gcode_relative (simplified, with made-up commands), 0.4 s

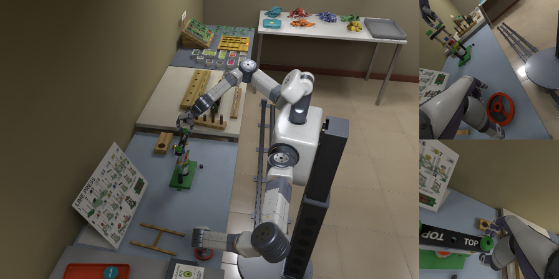R 607 -102 1021, -1 0 -100, 99 -16 -1, 45, tips 14 16 124, 24 76 125, 6 77 125, -10 40 64, -22 40 58. L 317 398 815, 0 0 -100, -36 93 0, 69, tips 15 11 123, 15 -104 124, 6 -44 74, -10 -40 66, -22 -39 59. Base. Camera 26 1223 2088, 25 -75 -62, -94 -33 2

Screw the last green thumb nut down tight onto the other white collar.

T1 G91 G1 X-0.1 Y-0.1 Z0.4 A-0.1 B0.0 C33.4 S44.2
T1 M100 (thumb) 0.6 1.2 0.0
T1 M100 (ring) 0.0 0.0 1.1
T1 M100 (little) 0.2 -0.5 1.1
T2 G91 G1 X0.0 Y0.0 Z0.0 A0.0 B0.0 C0.0 S69.4
